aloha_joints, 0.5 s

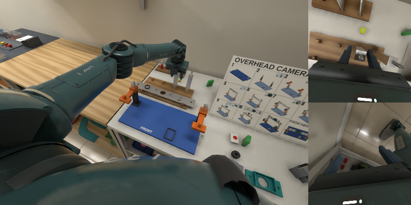R joints 18 38 -109 55 -158 15 -137, 137 -355 429, 0 -1 -100, -66 76 -1, 110. L joints 82 12 -100 34 -94 59 26, 706 179 875, 35 0 -94, 0 -100 0, 46. Torso joints 402. Base. Head 26 49. Camera 100 34 1327, 60 29 -75, 44 -90 0
[1.436, 0.206, -1.737, 0.600, -1.648, 1.025, 0.452, 0.42, 0.310, 0.671, -1.902, 0.953, -2.763, 0.260, -2.395, 1.00, 0.402, 0.000, 0.000, 0.000, 0.450, 0.848]

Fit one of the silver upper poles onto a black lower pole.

[1.436, 0.200, -1.737, 0.592, -1.647, 1.027, 0.448, 0.00, 0.310, 0.671, -1.902, 0.954, -2.763, 0.261, -2.395, 1.00, 0.402, 0.000, 0.000, 0.000, 0.450, 0.848]
